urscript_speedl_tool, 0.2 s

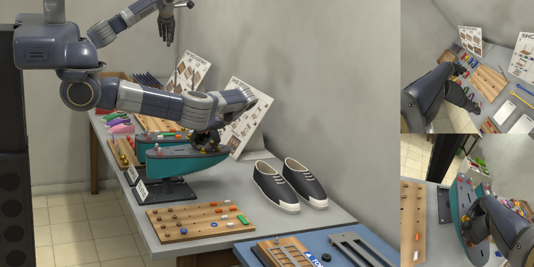R 43 600 1509, -5 100 2, -96 -5 26, 5, tips 17 32 106, 18 60 107, 7 43 72, -10 40 65, -21 39 58. L -116 325 2090, 0 100 0, -1 -1 -100, 96, tips 15 12 123, 21 -106 124, 4 -106 125, -13 -107 122, -28 -104 102. Base. Camera 753, 2 33 94, 100 -6 0

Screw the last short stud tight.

speedl(in_tool([-0.004, -0.004, -0.002, 0.00, -0.04, 1.00]), a=5) # right
rq_move(255) # right
set_thumb([0.002, 0.007, -0.003]) # right
set_index([0.002, -0.007, -0.003]) # right
set_middle([0.000, 0.000, -0.007]) # right
set_ring([0.000, 0.000, -0.008]) # right
set_little([0.005, 0.003, -0.010]) # right
speedl(in_tool([0.000, 0.000, 0.000, 0.00, 0.00, 0.00]), a=5) # left
rq_move(0) # left
set_thumb([0.000, 0.000, 0.000]) # left
set_index([0.000, 0.000, 0.000]) # left
set_middle([0.000, 0.000, 0.000]) # left
set_ring([0.000, 0.000, 0.000]) # left
set_little([0.000, 0.000, 0.000]) # left
set_base([0.000, 0.000, 0.00])
